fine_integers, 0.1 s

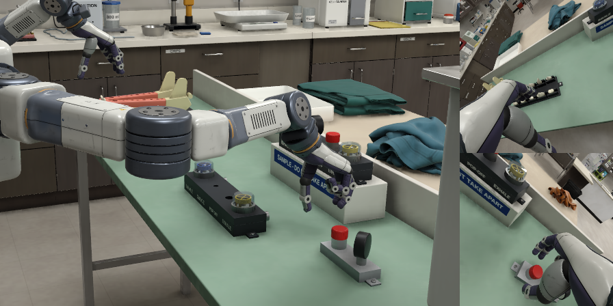R 564 -511 105, -1 0 -100, 97 -25 -1, 56, tips 15 11 124, 24 82 125, 6 82 125, -10 40 66, -22 39 60. L 500 228 258, 0 0 -100, -100 0 0, 96, tips 15 12 123, 21 -106 124, 4 -106 125, -13 -107 122, -28 -104 102. Base. Camera -401 -1368 605, 62 73 -30, 77 -64 1
56419,-51142,10492,-24768,-19162,104,5598,1499,1119,12387,2399,8250,12495,640,8184,12510,-990,4041,6601,-2165,3881,5961,50002,22845,25842,22219,-22202,4,9600,1506,1197,12309,2110,-10564,12424,402,-10618,12530,-1254,-10691,12154,-2813,-10436,10223,0,0,0

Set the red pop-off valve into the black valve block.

57261,-54304,9077,-24447,-19690,20,5572,1506,1106,12390,2418,8310,12492,637,8168,12508,-996,3981,6545,-2143,3879,5964,50018,22876,25827,22218,-22203,-4,9600,1502,1196,12309,2112,-10563,12424,402,-10617,12530,-1257,-10692,12153,-2815,-10435,10223,-6,-17,-1
